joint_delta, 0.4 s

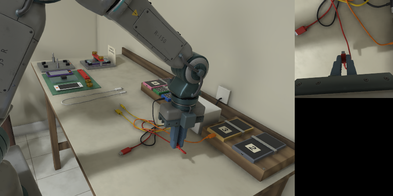R joints 29 21 13 107 -6 53 -85, 506 -144 888, 0 0 -100, 95 -30 0, 11. Torso joints 401. Base. Camera 92 -486 1278, 58 68 -44, 78 -62 8

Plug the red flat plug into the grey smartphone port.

R459584388344547562878489 B500500500
